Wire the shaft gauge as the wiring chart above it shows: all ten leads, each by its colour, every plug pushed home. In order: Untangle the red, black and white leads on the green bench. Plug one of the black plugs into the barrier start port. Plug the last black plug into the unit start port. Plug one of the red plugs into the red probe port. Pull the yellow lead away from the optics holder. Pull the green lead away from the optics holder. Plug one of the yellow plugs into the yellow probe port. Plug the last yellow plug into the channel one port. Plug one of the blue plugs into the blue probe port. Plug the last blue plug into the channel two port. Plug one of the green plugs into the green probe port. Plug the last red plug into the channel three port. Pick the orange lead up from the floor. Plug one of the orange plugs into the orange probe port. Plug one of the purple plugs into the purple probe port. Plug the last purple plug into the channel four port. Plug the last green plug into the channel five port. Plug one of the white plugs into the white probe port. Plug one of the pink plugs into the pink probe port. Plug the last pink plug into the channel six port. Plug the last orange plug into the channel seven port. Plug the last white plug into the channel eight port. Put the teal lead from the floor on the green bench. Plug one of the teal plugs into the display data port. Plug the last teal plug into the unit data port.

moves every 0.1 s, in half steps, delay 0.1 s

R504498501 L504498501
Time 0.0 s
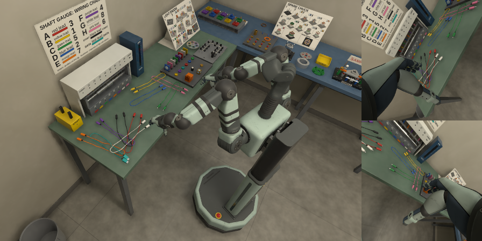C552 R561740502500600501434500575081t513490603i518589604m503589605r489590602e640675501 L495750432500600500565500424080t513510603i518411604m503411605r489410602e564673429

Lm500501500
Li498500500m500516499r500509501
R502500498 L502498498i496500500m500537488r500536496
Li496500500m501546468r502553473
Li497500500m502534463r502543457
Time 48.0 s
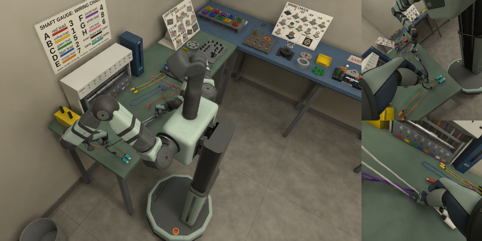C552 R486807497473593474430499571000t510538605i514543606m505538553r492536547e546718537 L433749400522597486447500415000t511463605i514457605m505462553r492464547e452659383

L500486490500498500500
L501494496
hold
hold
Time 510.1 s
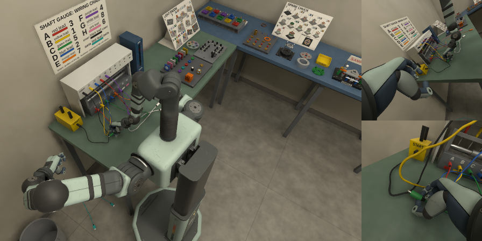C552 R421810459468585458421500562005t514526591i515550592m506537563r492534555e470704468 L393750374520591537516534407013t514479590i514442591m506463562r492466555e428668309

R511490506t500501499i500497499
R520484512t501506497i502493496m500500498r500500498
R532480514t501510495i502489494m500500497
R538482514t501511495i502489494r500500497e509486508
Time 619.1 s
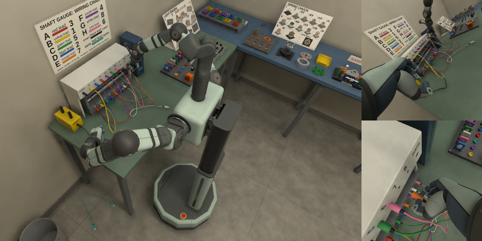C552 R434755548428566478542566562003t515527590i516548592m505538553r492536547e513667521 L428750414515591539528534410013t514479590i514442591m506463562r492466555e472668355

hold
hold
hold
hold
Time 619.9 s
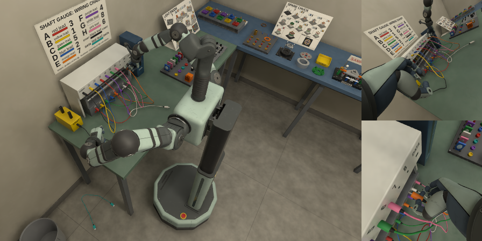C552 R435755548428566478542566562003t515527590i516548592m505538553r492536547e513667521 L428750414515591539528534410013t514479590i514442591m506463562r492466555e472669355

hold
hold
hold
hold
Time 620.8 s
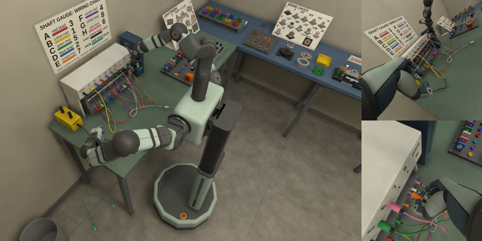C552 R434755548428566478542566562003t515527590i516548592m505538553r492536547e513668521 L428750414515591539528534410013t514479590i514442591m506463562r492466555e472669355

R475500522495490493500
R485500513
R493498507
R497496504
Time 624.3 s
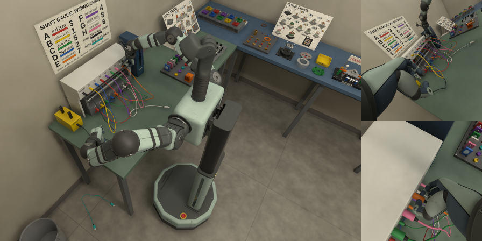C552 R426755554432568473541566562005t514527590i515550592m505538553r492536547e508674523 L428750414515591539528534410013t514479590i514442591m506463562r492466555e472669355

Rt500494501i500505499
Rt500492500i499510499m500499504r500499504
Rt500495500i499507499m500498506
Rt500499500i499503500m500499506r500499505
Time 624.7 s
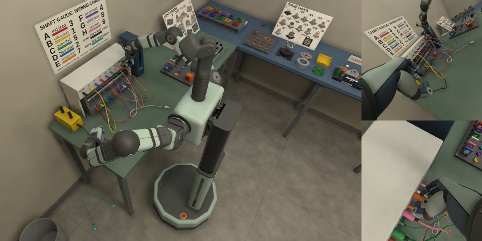C552 R426755553432568473541566562015t514520590i515557592m505537555r492535549e508674523 L428750414515591539528534410013t514479590i514442591m506463562r492466555e472668355

Rt500502500m500500505r500499504
Rm500501504r500499504
hold
hold
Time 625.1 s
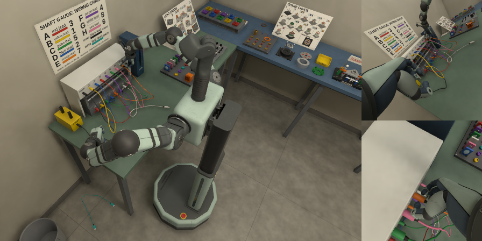C552 R426755553432568473541566562014t514521590i514558592m505537561r492534555e508674523 L428750414515591539528534410013t514479590i514442591m506463562r492466555e472668355

hold
R510494502
R518486503
R530478502
R542478496
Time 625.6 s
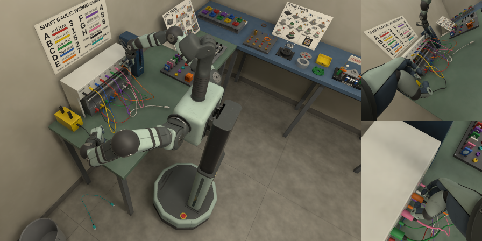C552 R428753554432568473541566562014t514521590i514558592m505537562r492534555e510671523 L428750414515591539528534410013t514479590i514442591m506463562r492466555e472668355

R550480483500496500500e531462490
R556486474502492500500
R555498470502484498500
R548510475504476499500
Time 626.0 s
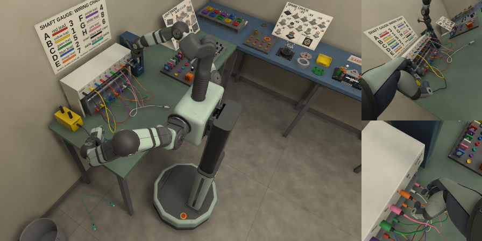C552 R438750550433568471539566565014t514521590i514558592m505537562r492534555e518663521 L428750414515591539528534410013t514479590i514442591m506463562r492466555e472668355

R540520481504468499500
R535526487507464497500
R533528488507462497500
R534528484508460500500
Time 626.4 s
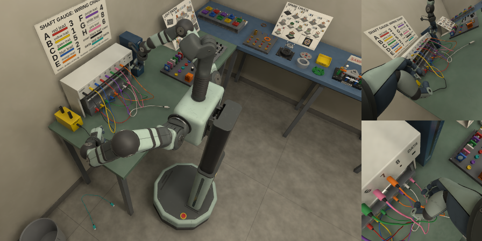C552 R446754546440570461526563573014t514521590i514558592m505537562r492534555e520661522 L428750414515591539528534410013t514479590i514442591m506463562r492466555e472668355

R536530485508460500500
R534528484508460500500
R533530486506462501500
R534530484506462501500
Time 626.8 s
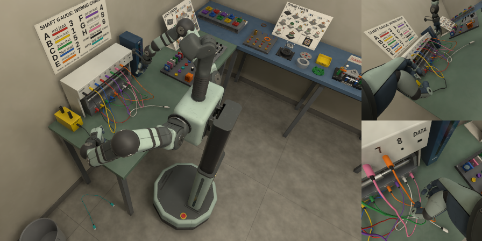C552 R453761542456573449501558582014t514521590i514558592m505537562r492534555e521662524 L428750414515591539528534410013t514479590i514442591m506463562r492466555e472668355

R534530484508462502500
R534528484507460503500
R534528484507460503500
R534528484507462503500
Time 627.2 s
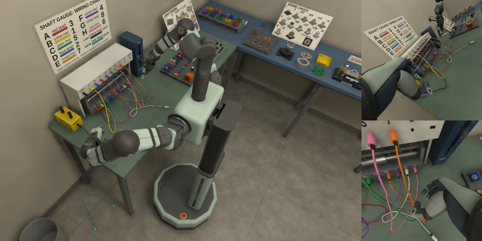C552 R460767539470576442477553582014t514521590i514558592m505537562r492534555e521663526 L428750414515591539528534410013t514479590i514442591m506463562r492466555e472668355

R534528484506462503500
R534528484505462505500
R532528484505460505500
R534530484505460505500
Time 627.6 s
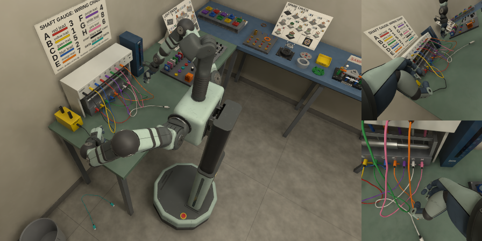C552 R467773535484578439454548574014t514521590i514558592m505537562r492534555e521666530 L428750414515591539528534410013t514479590i514442591m506463562r492466555e472668355

R532530484505462505500
R534530482505462507500
R534528482505462507500
R534528482505460507500
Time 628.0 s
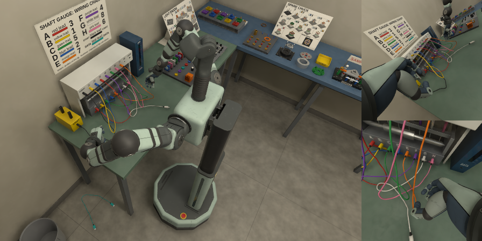C552 R474780532498580440433543560014t514521590i514558592m505537562r492534555e521670534 L428750414515591539528534410013t514479590i514442591m506463562r492466555e472669355

R532528482503460507500
R530526483503464507500
R520516490501478504500
R511506496
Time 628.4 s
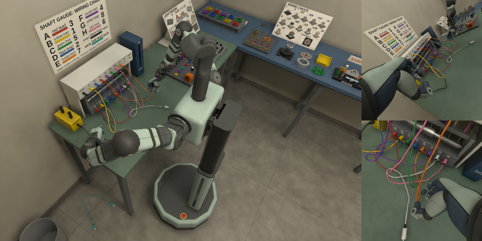C552 R480786529510582443417538541014t514521590i514558592m505537562r492534555e520674538 L428750414515591539528534410013t514479590i514442591m506463562r492466555e472669355

hold
hold
hold
hold
R511510494501484504500
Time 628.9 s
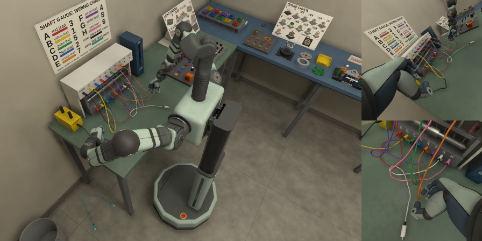C552 R480786528510581443417538540014t514521590i514558592m505537562r492534555e520674538 L428750414515591539528534410013t514479590i514442591m506463562r492466555e472668355

R520518490503468507500
R522518490502460509500
R514510492500460508500
R509508494498460508500
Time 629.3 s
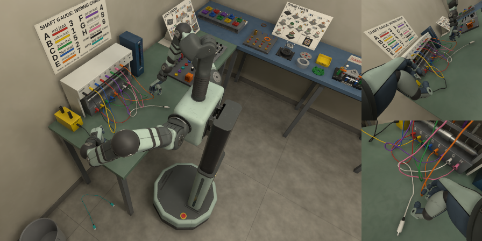C552 R484789527518583447408534521014t514521590i514558592m505537562r492534555e520677540 L428750414515591539528534410013t514479590i514442591m506463562r492466555e472669355

R507506495498462508500
R507504495498462508500
R507504495498462508500
R507504495498462508500
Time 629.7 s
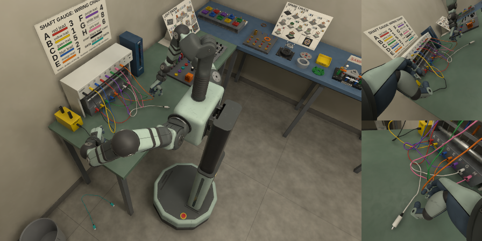C552 R485791526529584454404528491014t514521590i514558592m505537562r492534555e518681541 L428750414515591539528534410013t514479590i514442591m506463562r492466555e472668355

R507504495498460508500
R507504495497460507500
R507504495497462507500
R507504495497462507500
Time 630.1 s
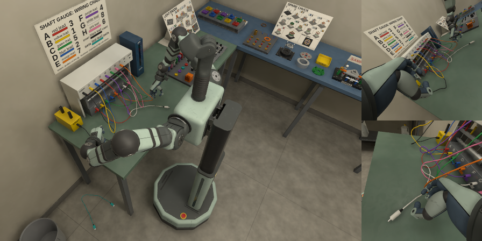C552 R486792525536585462409523464014t514521590i514558592m505537562r492534555e515685541 L428750414515591539528534410013t514479590i514442591m506463562r492466555e472668355

R507504495497462507500
R507504495495462507500
R507506495493462505500
R507506495493460505500
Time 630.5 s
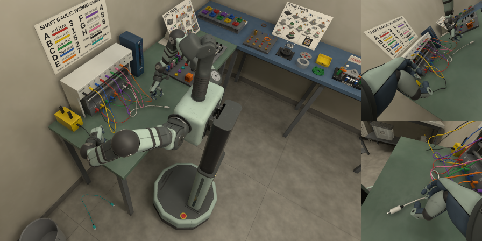C552 R488793525542585470422517440014t514521590i514558592m505537562r492534555e512689540 L428750414515591539528534410013t514479590i514442591m506463562r492466555e472668355

R507504495495460505500
R507504495493462507500
R507504495493462505500
R509504496493462505500
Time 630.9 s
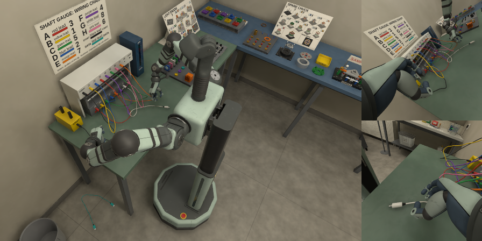C552 R489794524546586478441511420014t514521590i514558592m505537562r492534555e508693539 L428750414515591539528534410013t514479590i514442591m506463562r492466555e472668355

R507504495493462503500
R507506495491462502500
R507504495491460502500
R509504496491460502500
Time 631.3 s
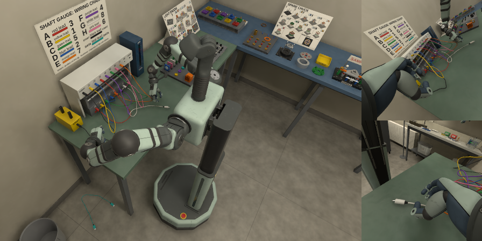C552 R490795523549586486463506408014t514521590i514558592m505537562r492534555e505696537 L428750414515591539528534410013t514479590i514442591m506463562r492466555e472668355

R509506494493462503500
R513514494494468501500
R517520495494474499500
R521526498496484499500
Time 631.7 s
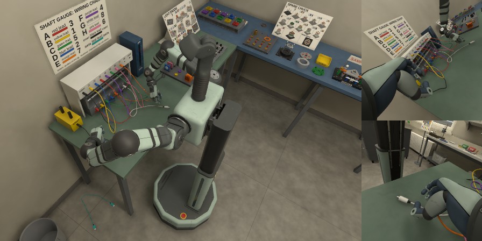C552 R492798522551586495489501401014t514521590i514558592m505537562r492534555e500702533 L428750414515591539528534410013t514479590i514442591m506463562r492466555e472668355

R521526498
R515516499500498502500
R508506500
hold
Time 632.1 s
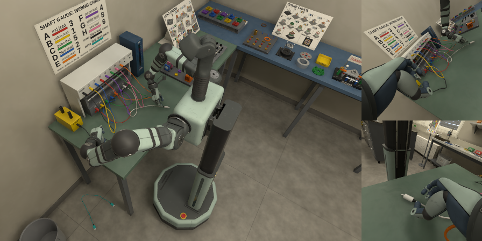C552 R494801522551586496493500400014t514521590i514558592m505537562r492534555e499705532 L428750414515591539528534410013t514479590i514442591m506463562r492466555e472668355

hold
hold
hold
hold
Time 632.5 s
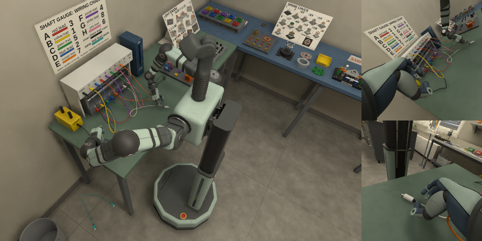C552 R494801522551586496493500400014t514521590i514558592m505537562r492534555e499705532 L428750414515591539528534410013t514479590i514442591m506463562r492466555e472668355

hold
hold
hold
R513508494500498500500
R523518488
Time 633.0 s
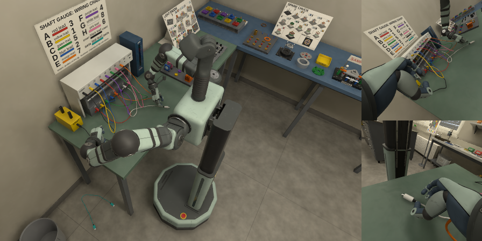C552 R494802522551586496493500400014t514521590i514558592m505537562r492534555e499705532 L428750414515591539528534410013t514479590i514442591m506463562r492466555e472668355

R527526487500498500500
R525528489
R520528494
R513526498
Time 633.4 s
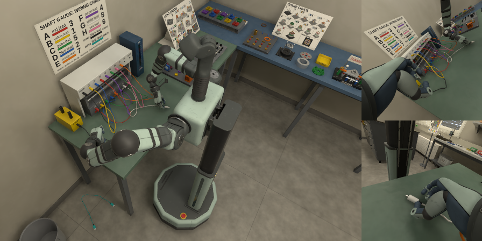C552 R499806520551586497494500400014t514521590i514558592m505537562r492534555e497707530 L428750414515591539528534410013t514479590i514442591m506463562r492466555e472668355

R506522501
R506516501
R504508501
hold
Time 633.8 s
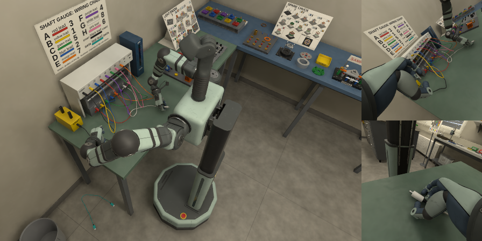C552 R500811520551586497494500400014t514521590i514558591m505537562r492534555e497711530 L428750414515591539528534410013t514479590i514442591m506463562r492466555e472668355

hold
hold
hold
Rt499499501
